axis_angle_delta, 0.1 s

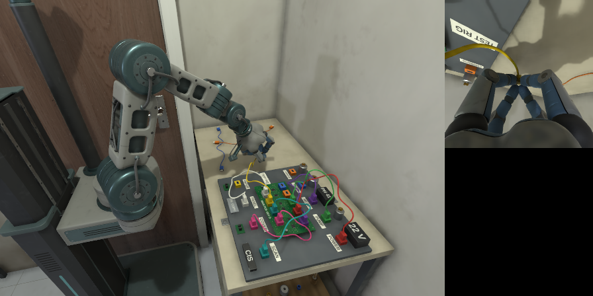R 562 71 62, 52 27 -81, 8 93 36, 8, tips 0 -18 155, 15 0 155, 0 10 153, -10 0 153. Base. Camera 295 -598 562, 14 82 -56, 98 -20 -5

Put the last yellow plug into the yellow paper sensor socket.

position: -1.5 -0.3 1.6; rotation: -0.90 0.25 0.35 15.9; gripper: 0.0; thumb: 0.0 1.3 -0.7; index: -2.0 -0.1 -1.1; middle: 0.0 -1.4 -0.8; ring: 1.4 0.0 -0.8
base: 0.0 0.0 0.0
